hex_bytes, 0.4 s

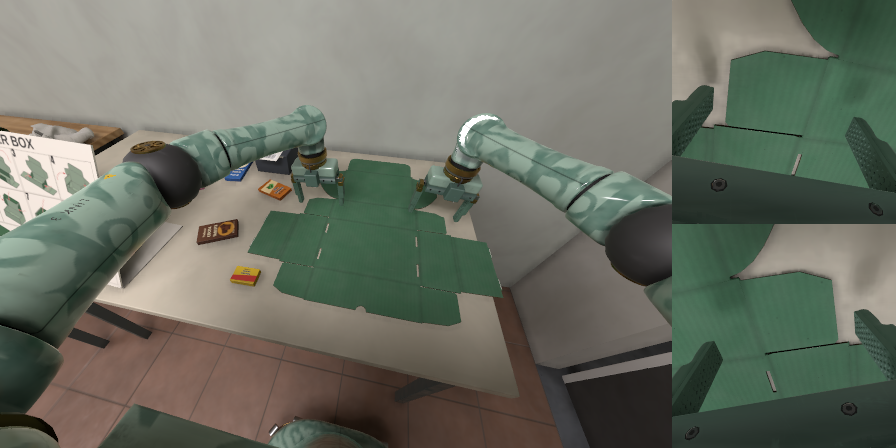R 261 421 421, -10 100 1, 97 10 -20, 110. L -43 431 484, 9 100 -2, 97 -9 -21, 110. Base. Head 12 48. Camera 467, 0 74 67, 100 0 0

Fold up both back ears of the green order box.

7FF8209537FE7F97F20007F87E58F07FF7FD7F1000800800800800800
